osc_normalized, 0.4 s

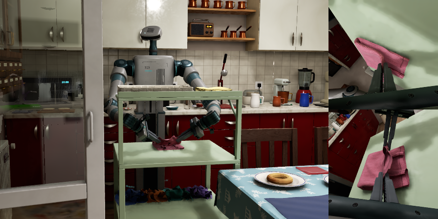R 634 -68 850, -42 72 -55, 80 1 -60, 4. L 634 57 851, -43 -70 -57, 80 0 -60, 4. Base. Camera 2793 -467 1301, -97 20 -12, 20 98 1

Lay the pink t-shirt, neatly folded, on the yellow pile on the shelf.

[0.118, 0.002, -0.061, -0.003, -0.047, -0.010, 0.99, 0.119, -0.002, -0.057, 0.006, -0.059, -0.005, 1.00, 0.000, 0.000, 0.000]
